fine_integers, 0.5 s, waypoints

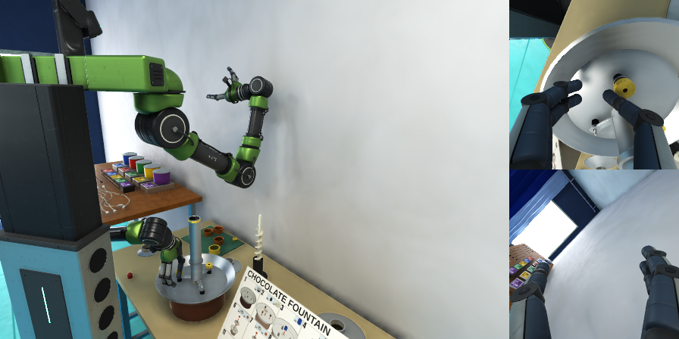R 565 -245 825, 62 73 30, 33 -58 75, 126, tips 0 -75 146, 12 74 147, -12 74 147. L 135 -204 136, -1 -7 -100, 99 -14 1, 29, tips 0 21 145, 12 -25 146, -12 -25 147. Base. Camera -674 -650 810, 94 19 -28, 20 -98 2
56474,-24550,82505,11774,14268,25076,12610,0,-7485,14559,1151,7367,14673,-1151,7366,14673,13519,-20365,13649,23356,20214,-800,2896,0,2121,14468,1151,-2492,14642,-1152,-2477,14663,0,0,0

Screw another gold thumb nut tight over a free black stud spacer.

56577,-24438,82479,11785,14286,25061,12610,0,-7483,14560,1151,7360,14675,-1152,7360,14675,14747,-17976,13492,23340,20307,-808,3388,0,2686,14519,1152,-2459,14634,-1151,-2416,14658,-7,36,5
